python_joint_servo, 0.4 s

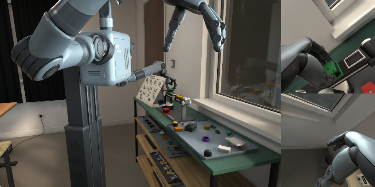R joints 0 81 40 103 -102 95 -165, 457 -440 523, 0 0 -100, 98 -18 0, 96, tips 17 -13 122, 29 106 123, 6 107 125, -18 107 121. L joints -26 34 47 105 47 -70 -5, 287 689 200, -1 0 -100, -87 -50 1, 27, tips 16 -25 123, 25 -68 124, 6 -68 124, -14 -42 56. Torso joints 806. Base. Camera 465 -928 515, -25 94 -21, 97 26 -2
right.servo_j([-0.008, 1.417, 0.705, 1.794, -1.782, 1.659, -2.883])
right.gripper.move(0.096)
right.move_thumb(0.017, -0.013, 0.122)
right.move_index(0.029, 0.106, 0.123)
right.move_middle(0.006, 0.107, 0.125)
right.move_ring(-0.018, 0.107, 0.121)
left.servo_j([-0.455, 0.585, 0.819, 1.840, 0.812, -1.226, -0.083])
left.gripper.move(0.027)
left.move_thumb(0.016, -0.025, 0.123)
left.move_index(0.025, -0.068, 0.124)
left.move_middle(0.006, -0.068, 0.124)
left.move_ring(-0.014, -0.042, 0.056)
torso.move(0.806)
base.move(0.000, 0.000, 0.000)

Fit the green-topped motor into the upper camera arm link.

right.servo_j([-0.009, 1.416, 0.707, 1.794, -1.783, 1.659, -2.884])
left.servo_j([-0.457, 0.583, 0.817, 1.843, 0.810, -1.224, -0.082])
left.gripper.move(0.023)
left.move_thumb(0.016, -0.024, 0.123)
left.move_index(0.025, -0.068, 0.125)
left.move_ring(-0.013, -0.042, 0.056)
